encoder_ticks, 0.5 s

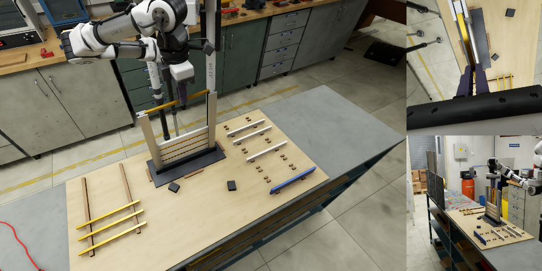R joints 49 107 -59 112 121 -108 -46, 606 86 328, -2 3 -100, 87 50 0, 7. Torso joints 671. Base. Camera 1069 180 695, -66 -5 -75, -6 100 -2
2600,3269,1371,3327,3421,819,1530,7,671,0,0,2048

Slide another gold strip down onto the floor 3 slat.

2602,3225,1317,3392,3358,850,1549,0,671,0,0,2048
